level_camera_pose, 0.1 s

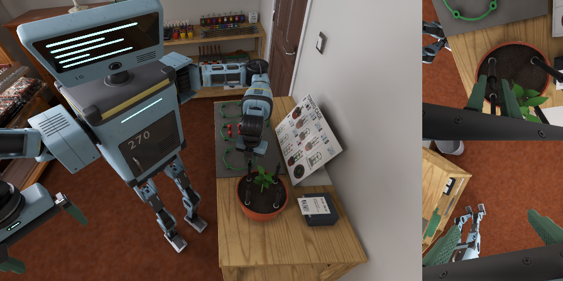R -348 415 152, 2 100 -2, -70 0 -72, 110. L 102 728 565, 0 100 0, 91 0 -41, 22. Base. Camera 973, -6 72 69, 100 9 0
R413604288502600498430500428110 L525682391500600500591500459022 B500500500

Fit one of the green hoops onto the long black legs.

L525681391500600501591500459022
